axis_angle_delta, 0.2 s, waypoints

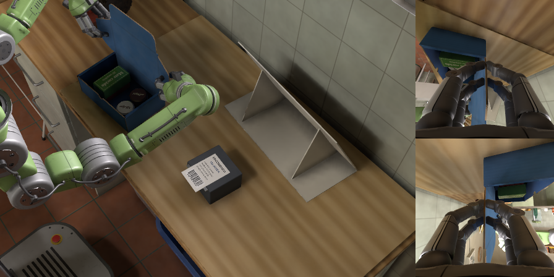R 605 -109 152, 20 81 -55, -97 23 -1, 0, tips 18 -5 146, 18 7 146, -18 6 146, -18 -6 146. L 600 193 156, 15 -51 -85, 97 25 1, 0, tips 19 7 146, 18 -5 146, -18 -4 146, -18 8 146. Base. Camera -14 -926 1298, 40 42 -82, 72 -70 0

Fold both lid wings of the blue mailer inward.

right position: -0.8 0.2 0.0; rotation: 0.01 -0.01 -1.00 11.1; thumb: 0.0 3.2 -2.2; index: 0.0 -4.1 -3.3; middle: 0.0 -4.1 -3.4; ring: 0.0 4.1 -3.3
left position: -0.7 -0.3 0.1; rotation: -0.03 0.04 1.00 11.5; thumb: 0.0 -3.1 -2.2; index: 0.0 4.2 -3.4; middle: 0.0 4.2 -3.6; ring: 0.0 -4.1 -3.2
base: 0.0 0.0 0.0
